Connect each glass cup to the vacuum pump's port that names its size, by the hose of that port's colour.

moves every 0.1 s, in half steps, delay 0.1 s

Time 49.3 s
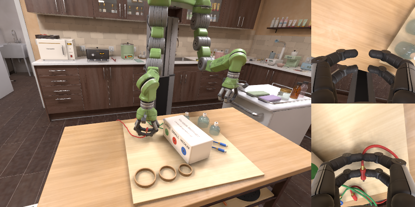C524 R494610406500600499401500511000t519494629i518506629m482510628r482489628e501544484 L609586458502600499417501444020t518518630i518482630m482482630r482518630e594544532

R500470486500522500500 L467500454491534479500
R505470470501542499500t500522480 L459502440488544473500
R515476455501552499500 L456500431485550473500
R525484445500556500500 L455502430484550471500
R534488443499556501500t499522481r500532474 L456502431481550471500
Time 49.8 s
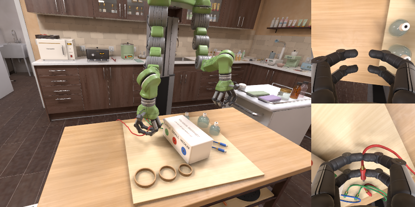C524 R497604397500600500411500546000t519494629i518506629m482510628r482489628e502539474 L599587441522596484404518479020t518518630i518482630m482482630r482518630e585542527

R538492447499552501500i500467469 L458502433482550473500
R538498453497552503500 L456502434482550473500
R539502457496552501500m500469473 L456502434481550471500
R539510465497552500500t499522480i500466468m500468473r500532473 L455504435481550471500
R539514474497548500500 L455504438481550471500
